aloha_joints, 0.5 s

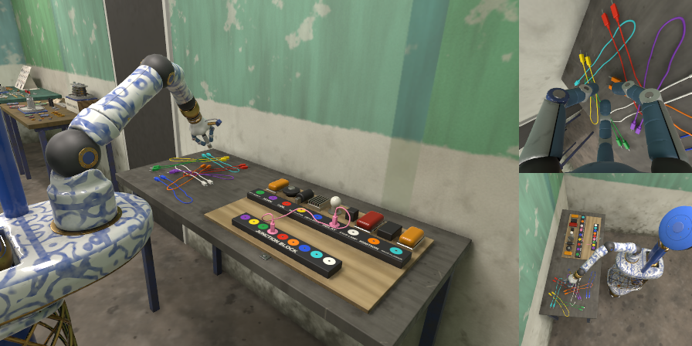R joints -16 56 29 70 -54 32 -121, 687 358 141, 52 21 -82, -83 -7 -55, 24, tips 0 -20 146, 17 10 146, -17 10 146. Torso joints 576. Base. Camera -144 -814 558, 65 66 -37, 71 -70 1
[-0.276, 0.978, 0.501, 1.219, -0.944, 0.550, -2.119, 0.17, 0.000, -0.020, 0.146, 0.017, 0.010, 0.146, -0.017, 0.010, 0.146, 0.576, 0.000, 0.000, 0.000]

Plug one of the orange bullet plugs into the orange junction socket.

[-0.321, 1.160, 0.506, 1.115, -1.049, 0.493, -2.365, 0.17, 0.000, -0.020, 0.146, 0.018, 0.009, 0.146, -0.017, 0.010, 0.146, 0.576, 0.000, 0.000, 0.000]
